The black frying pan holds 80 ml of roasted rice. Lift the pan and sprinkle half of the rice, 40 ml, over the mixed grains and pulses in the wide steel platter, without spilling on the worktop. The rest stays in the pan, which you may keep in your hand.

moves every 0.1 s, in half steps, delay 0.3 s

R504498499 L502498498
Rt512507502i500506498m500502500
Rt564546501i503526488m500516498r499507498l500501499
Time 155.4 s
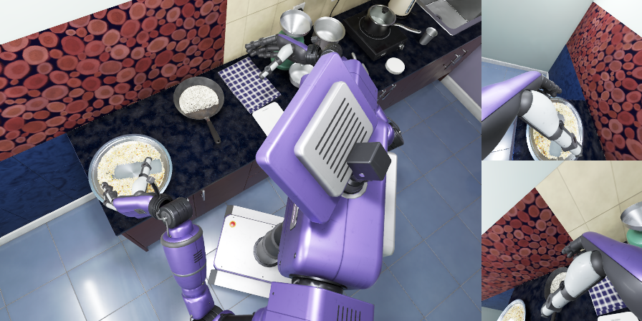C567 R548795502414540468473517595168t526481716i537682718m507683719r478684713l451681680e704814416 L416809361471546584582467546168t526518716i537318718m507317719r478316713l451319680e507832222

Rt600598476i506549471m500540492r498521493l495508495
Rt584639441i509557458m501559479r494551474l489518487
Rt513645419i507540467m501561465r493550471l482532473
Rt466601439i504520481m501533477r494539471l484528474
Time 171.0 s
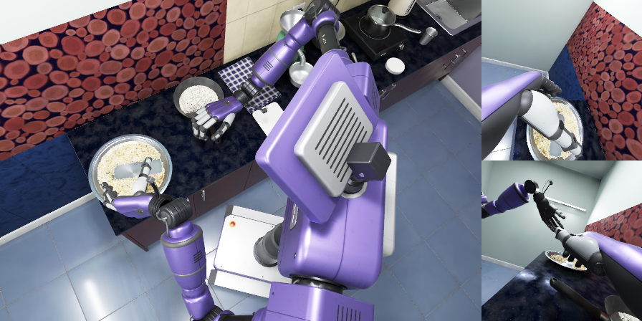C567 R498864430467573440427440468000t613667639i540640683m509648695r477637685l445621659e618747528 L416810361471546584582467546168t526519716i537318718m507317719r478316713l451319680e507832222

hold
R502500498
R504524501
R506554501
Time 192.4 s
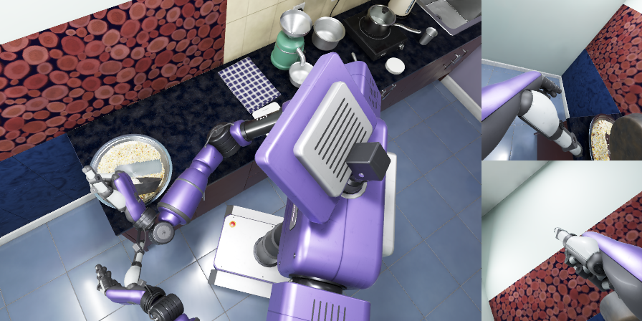C567 R384776336400497506507449586000t614667640i540586611m509576591r479572580l452556585e517805402 L411847285471546584582467546168t526519716i537318718m507317719r478316713l451319680e544813147

R495472519495500493500i500501497l500500499e471464513
R493474517495500493500e468458510
R505478515495500493500e472464517
R514478513497500491500l500500499e485480514
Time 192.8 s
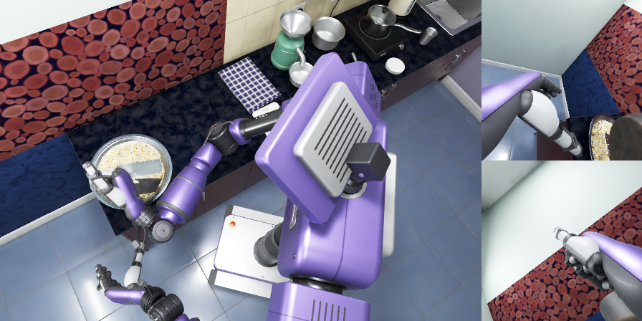C567 R384773339400497506507454588000t614667640i540586611m509576591r479572580l452556584e514802405 L411847285471546584582467546168t526519716i537318718m507317719r478316713l451319680e544813147

R485480518497500491500
R451482522497500493500
R459486533499502494500i500501497l500500499
R488490543499500494500
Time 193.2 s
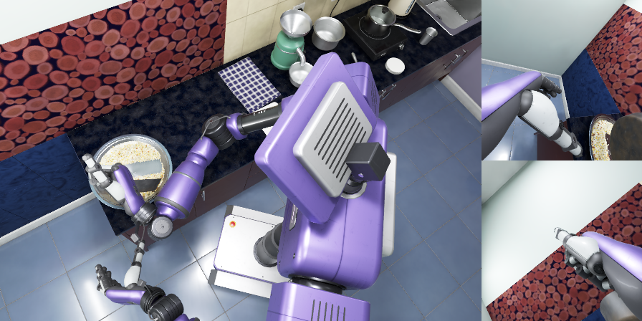C567 R383770342400498506507459591000t614667640i540586610m509576591r479572580l452556583e511798408 L412847285471545584582467546168t526519716i537318718m507317719r478316713l451319680e544813147

R478488557497500493500e494492523
R452486565497500493500i500501497e483478515
R467488571497500493500l500500499e490486533
R501494575497500491500e506502558
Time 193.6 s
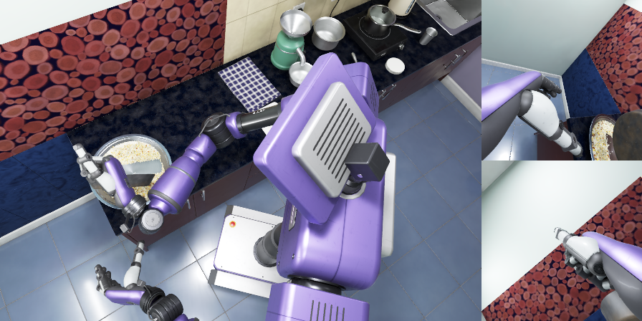C567 R375768351400498507507463593000t614667640i540585610m509576591r479572580l452556583e511797411 L411847285471545584582467546168t526519716i537318718m507317719r478316713l451319680e544813147

R500490581497500493500e505498554
R479482584497500493500i500501497e495486538
R495488582497500493500e505494550
R529494578497502493500e519506564
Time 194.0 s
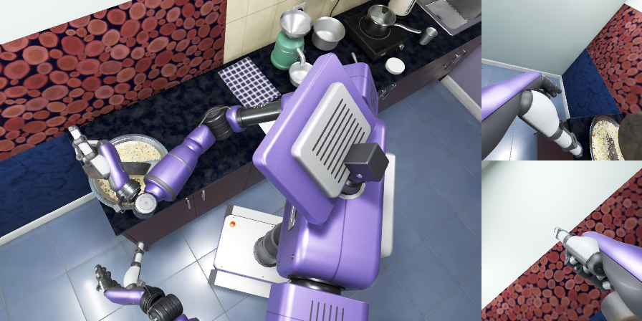C567 R370767368400499507508467594000t614667640i540585609m509576591r479572580l452556582e512797422 L411847285471545584582467546168t526519716i537318718m507317719r478316713l451319680e544813147

R527494576495502493500e515504551
R506486568495502493500e503494529
R521488551e509498530
R553498532501502494500e520510536
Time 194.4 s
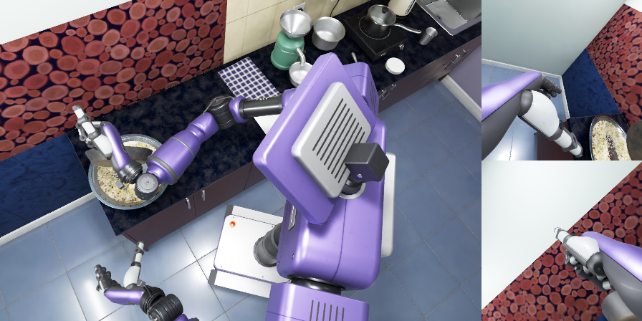C567 R371767385400500507507471596000t614667640i540584608m509576591r479572580l452556582e516798436 L411847285471545584582467546168t526519716i537318718m507317719r478316713l451319680e544813147

R549498519i500501498e510506514
R522492504503504496500e492496488
R522498467511504496500e487496473
R543512429519502495500e490506466
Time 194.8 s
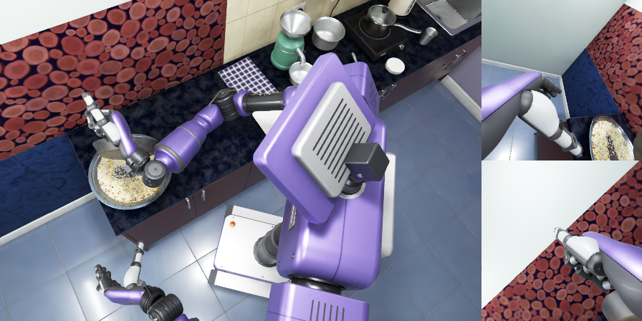C567 R378766393400500507506473596000t614667640i540584608m509576591r479572580l452556583e521800445 L411847285471545584582467546168t526519716i537318718m507317719r478316713l451319680e544813147

R546518405525502496500e483506446
R530516400527502499500l500500499e474498432
R511520404525500498500e473496434
R505524418523500496500e479496445
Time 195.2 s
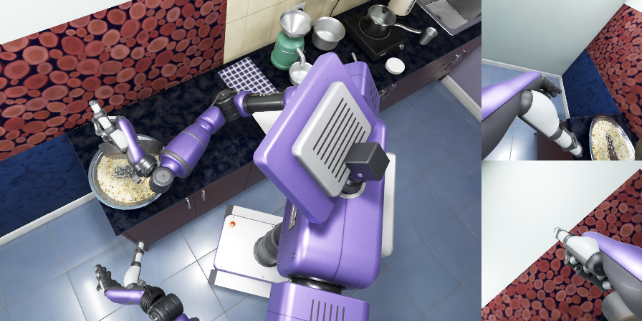C567 R385768382400498508508462592000t614667640i540584608m509576591r479572580l452556582e521802441 L411847285471545584582467546168t526519716i537318718m507317719r478316713l451319680e544813147

R505514452515498495500e486496467
Re494494489
hold
Ri500501498l500500499
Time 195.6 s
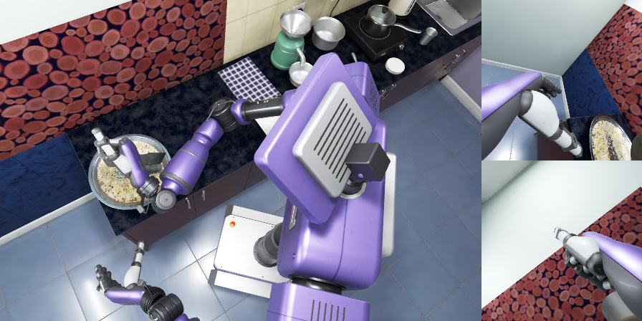C567 R386773366401494510511450586000t614667640i540584608m509576591r479572580l452556582e517802430 L411847285471546584582467546168t526519716i537318718m507317719r478316713l451319680e544813148

hold
R503496496505498493500
hold
R506494499
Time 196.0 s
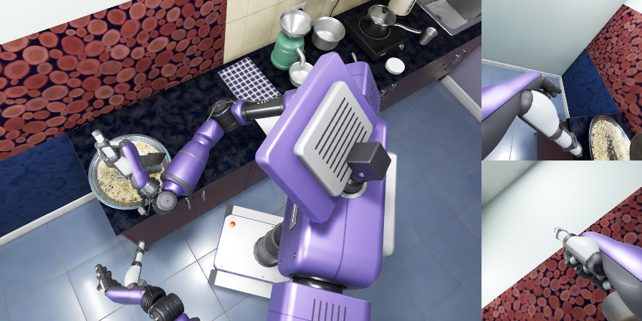C567 R386773366400495508509451586000t614667640i540584607m509576591r479572580l452556582e518802431 L411847285471546584582467546168t526519716i537318718m507317719r478316713l451319680e544813148

hold
hold
hold
R501486518497500493500e494494501
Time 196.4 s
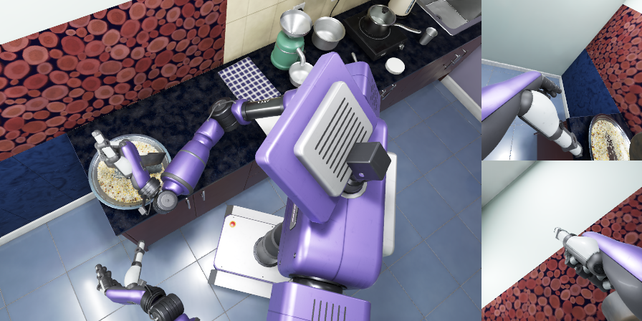C567 R387773366400495507509450586000t614667640i540584607m509576591r479572580l452556582e518802432 L411847285471546584582467546168t526519716i537318718m507317719r478316713l451319680e544813147

R499476538491500492500e496492511
R498472546489500492500e499492518
R499474542489500492500e497492516
R500478536489500492500e496494509
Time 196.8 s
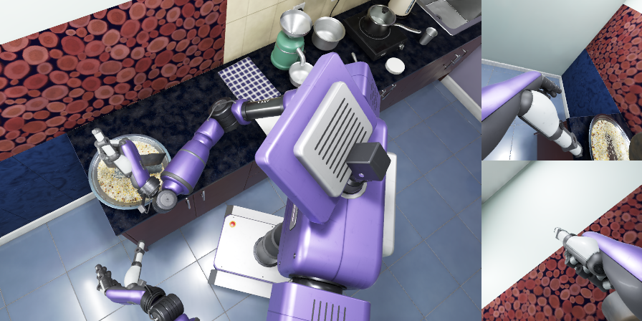C567 R386771370400495508509455589000t614667640i540584607m509576591r479572580l452556582e518802433 L411847285471546584582467546168t526519716i537318718m507317719r478316713l451319680e544813147

R500478535489502494500e497494506
R498480534489502494500e496492501
R498482532489502494500e496494501
R522486516491502494500e500500500
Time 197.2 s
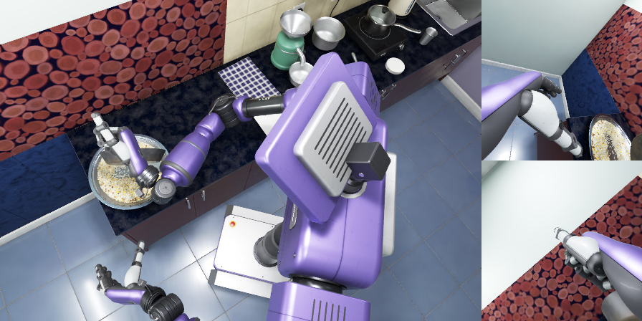C567 R385767379400498508508465593000t614667640i540584607m509576591r479572580l452556582e519802437 L411847285471546584582467546168t526519716i537318718m507317719r478316713l451319680e544813147

R543490500495502495500e502506498
R523490484497502493500i500501498e491500480
R489490480497502493500e480490464
R497492481497502495500e485494469
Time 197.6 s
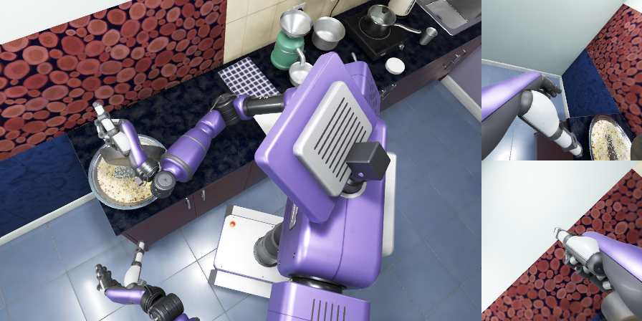C567 R388766383400498508508473596000t614667640i540584607m509576591r479572580l452556582e521803440 L411847285471546584582467546168t526519716i537318718m507317719r478316713l451319680e544813147

R529494483495502495500e497504481
R519494483495502493500i500501498e492500476
R487488479495500493500e480486464
R490492474e484490467
